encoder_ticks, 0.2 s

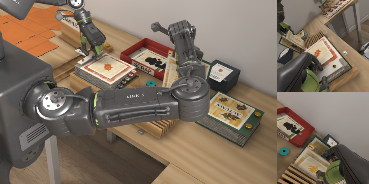R joints 109 55 -101 95 77 -66 45, 568 -280 944, -2 2 -100, 100 -1 -2, 20, tips 15 29 124, 24 65 125, 7 64 125, -10 40 66, -21 39 60. L joints 103 36 -105 90 129 -59 -49, 468 73 888, -4 3 -100, 5 100 3, 9, tips 19 -30 107, 18 -62 108, 7 -45 63, -11 -43 56, -22 -42 51. Torso joints 302. Base. Camera -381 -716 1632, 66 43 -62, 59 -80 7
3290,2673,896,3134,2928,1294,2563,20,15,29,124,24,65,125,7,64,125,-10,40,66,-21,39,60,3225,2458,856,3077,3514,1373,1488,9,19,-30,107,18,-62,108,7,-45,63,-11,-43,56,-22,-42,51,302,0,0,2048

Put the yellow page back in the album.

3289,2673,896,3134,2928,1294,2563,20,15,29,125,24,65,125,7,64,125,-10,40,67,-21,39,60,3220,2458,855,3078,3511,1376,1486,0,19,-35,105,19,-55,105,7,-45,63,-11,-43,55,-21,-42,51,302,0,0,2048
